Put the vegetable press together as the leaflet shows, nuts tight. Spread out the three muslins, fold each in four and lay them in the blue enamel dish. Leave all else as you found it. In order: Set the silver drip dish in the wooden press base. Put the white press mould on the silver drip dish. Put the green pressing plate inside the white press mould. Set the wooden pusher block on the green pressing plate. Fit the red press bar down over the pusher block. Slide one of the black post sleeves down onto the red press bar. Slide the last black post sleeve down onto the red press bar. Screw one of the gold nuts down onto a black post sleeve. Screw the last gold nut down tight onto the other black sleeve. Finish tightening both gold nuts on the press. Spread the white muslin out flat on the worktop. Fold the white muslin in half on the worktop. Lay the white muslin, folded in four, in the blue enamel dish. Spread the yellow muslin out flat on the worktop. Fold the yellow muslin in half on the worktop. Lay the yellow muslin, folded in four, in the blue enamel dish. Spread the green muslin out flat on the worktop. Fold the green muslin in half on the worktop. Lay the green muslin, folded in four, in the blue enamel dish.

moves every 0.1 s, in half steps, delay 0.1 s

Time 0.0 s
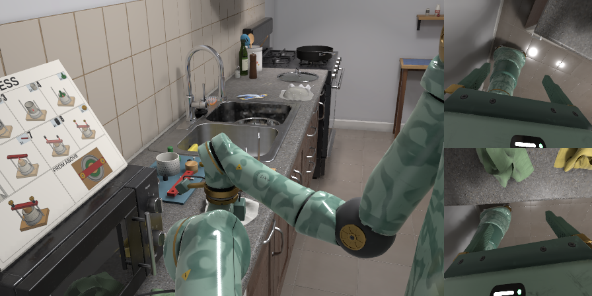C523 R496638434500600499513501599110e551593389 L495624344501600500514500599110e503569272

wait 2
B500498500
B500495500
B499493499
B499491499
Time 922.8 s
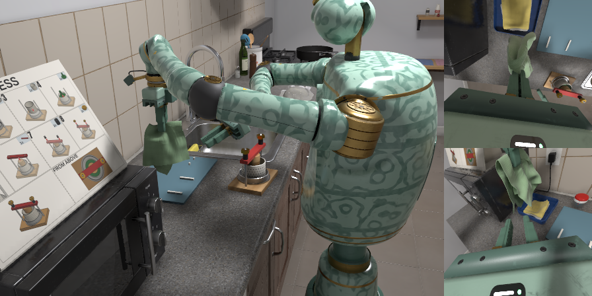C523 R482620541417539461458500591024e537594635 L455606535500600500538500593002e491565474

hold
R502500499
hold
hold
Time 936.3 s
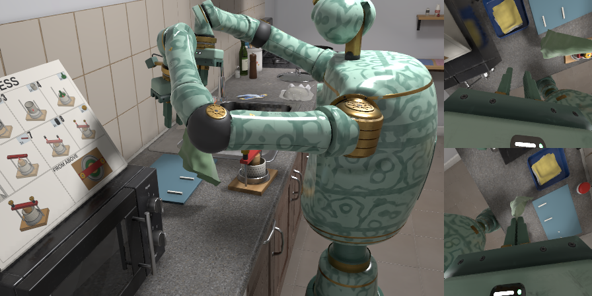C523 R481585551488597480413499550002e529553619 L466594511488598516580500561024e493570440

R499498498504468501500
R498498499504468501500 L502500499
R498500501504470501500 L504502499504502501500
R500500500504470501500 L508504500507504504500
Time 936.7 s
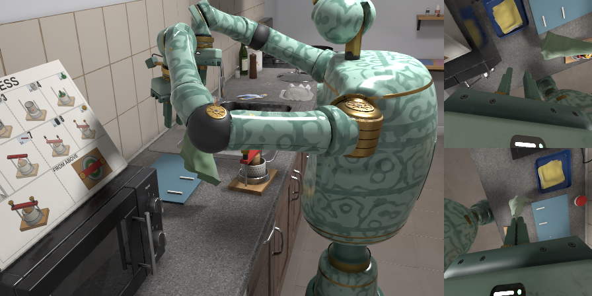C523 R480585551492598481404498529002e528555617 L466594511488598516580500561024e493570440

R499498498505468503500 L514508498510508506500
R500498500505468503500 L516510498512510507500
R500498500504470501500 L518512497514510507500
R498498501504470501500 L518512499517510508500
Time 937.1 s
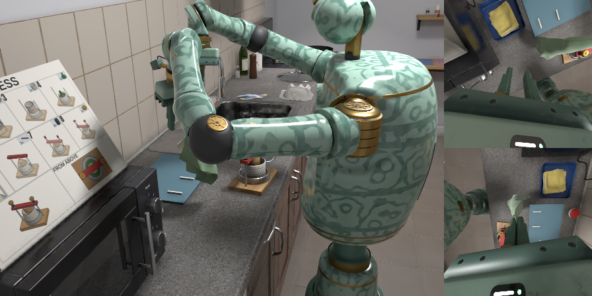C523 R480585551495598482400496507002e526556615 L468595511485596524583499556024e494575436

R498500501505468503500 L516512500515512509500
R498500501505468503500 L516514500514512507500
R498498501506468500500 L516514500514512507500
R500498500506468500500 L516514500514510507500
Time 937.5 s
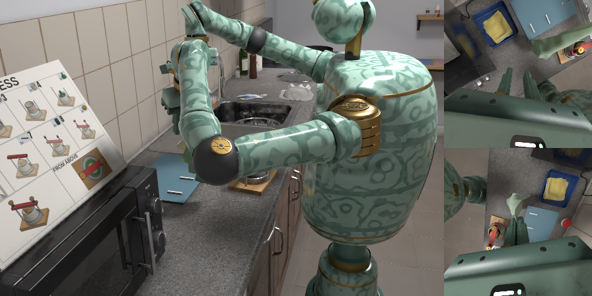C523 R479585551498599485402495483002e524557612 L471598511482592536587498549024e496584430

R500498500504470501500 L515514500514510507500e513548480
R498500501504470501500 L515514500515512509500
R499500502504468501500 L515516500515512509500
R500500500505468503500 L515516500514510507500
